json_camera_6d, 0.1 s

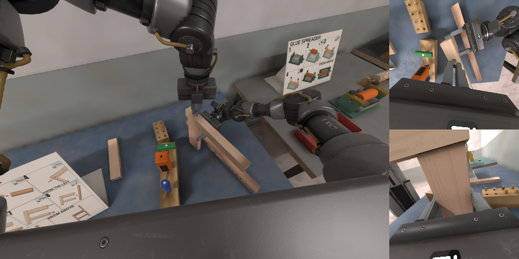R -5 14 627, -79 51 -35, -62 -65 45, 70. L 6 -68 493, 0 56 83, 100 -3 2, 7. Base. Camera 657, 0 -56 -83
{"right": {"position": [-0.005, 0.014, 0.627], "rotation": [-0.004, -0.565, -0.825, -0.617, -0.648, 0.446], "gripper": 0.070}, "left": {"position": [0.006, -0.068, 0.493], "rotation": [-0.031, -0.825, 0.564, 1.000, -0.027, 0.016], "gripper": 0.007}, "base": [0.000, 0.000, 0.000]}

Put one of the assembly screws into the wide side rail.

{"right": {"position": [-0.005, 0.015, 0.628], "rotation": [-0.017, -0.573, -0.819, -0.615, -0.640, 0.460], "gripper": 0.060}, "left": {"position": [0.006, -0.065, 0.498], "rotation": [-0.030, -0.826, 0.564, 1.000, -0.027, 0.014], "gripper": 0.000}, "base": [0.000, 0.000, 0.000]}
